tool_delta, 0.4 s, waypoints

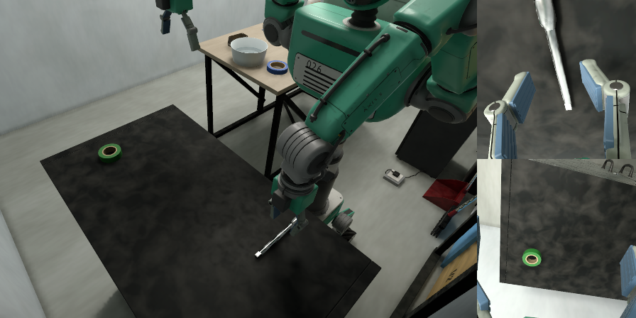R -143 330 772, 0 100 0, 68 0 -73, 116. L 126 549 363, 0 100 0, 67 0 -74, 46. Base. Camera 1510, 3 70 71, 100 -4 0

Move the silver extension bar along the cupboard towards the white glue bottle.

R500500500500500500500 L498500549499499499500 B500500500
